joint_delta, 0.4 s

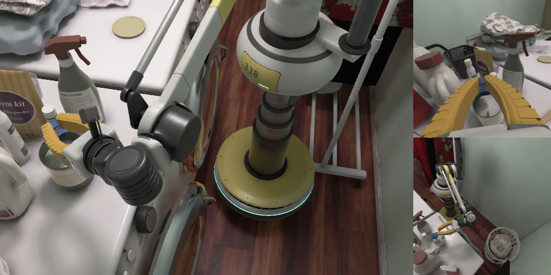R joints -16 62 112 -71 102 -85, 763 -43 1197, 5 -95 -31, -100 -4 -1, 11. Torso joints 232. Camera 903 511 1812, -42 -42 -80, -70 72 0

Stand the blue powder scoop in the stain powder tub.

R499511522494495495492
